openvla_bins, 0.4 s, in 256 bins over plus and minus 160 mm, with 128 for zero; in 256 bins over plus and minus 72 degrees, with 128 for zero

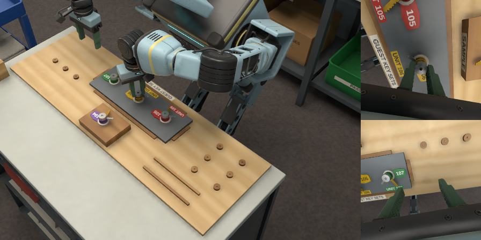R -317 -279 1478, 1 64 76, -77 -49 42, 70. L -144 -96 1434, 0 65 76, -93 29 -24, 23. Base. Camera 1097, 0 -65 -76

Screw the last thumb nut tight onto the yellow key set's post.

128 128 128 128 128 128 163 128 124 123 128 128 128 45 128 128 128
